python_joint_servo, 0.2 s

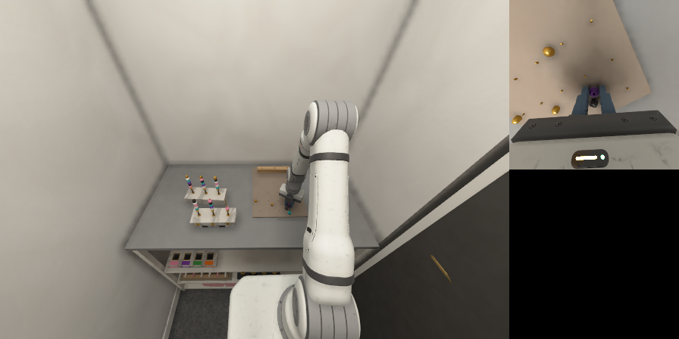R joints 6 41 118 0 21 23, 518 -46 872, 0 0 -100, -48 -88 0, 18. Torso joints 581. Base. Camera 6 148 1617, 72 -2 -69, -3 -100 0
arm.servo_j([0.098, 0.717, 2.058, -0.005, 0.362, 0.403])
arm.gripper.move(0.018)
torso.move(0.581)
base.move(0.000, 0.000, 0.000)

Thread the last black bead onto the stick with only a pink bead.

arm.servo_j([0.109, 0.688, 2.061, -0.004, 0.388, 0.347])
arm.gripper.move(0.016)
